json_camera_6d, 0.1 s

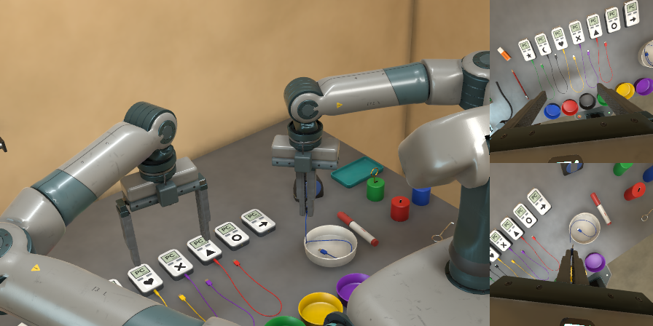R 130 96 1422, 7 83 55, 97 7 -22, 5. L -138 153 1268, 7 83 55, 89 -30 33, 128. Camera 1043, -7 -83 -55
{"right": {"position": [0.130, 0.096, 1.422], "rotation": [0.217, -0.554, 0.804, 0.974, 0.065, -0.218], "gripper": 0.005}, "left": {"position": [-0.138, 0.153, 1.268], "rotation": [-0.441, -0.469, 0.765, 0.894, -0.299, 0.333], "gripper": 0.128}}

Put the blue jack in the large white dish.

{"right": {"position": [0.139, 0.112, 1.420], "rotation": [0.014, -0.555, 0.831, 0.998, -0.050, -0.050], "gripper": 0.000}, "left": {"position": [-0.138, 0.153, 1.268], "rotation": [-0.441, -0.470, 0.765, 0.895, -0.298, 0.333], "gripper": 0.128}}
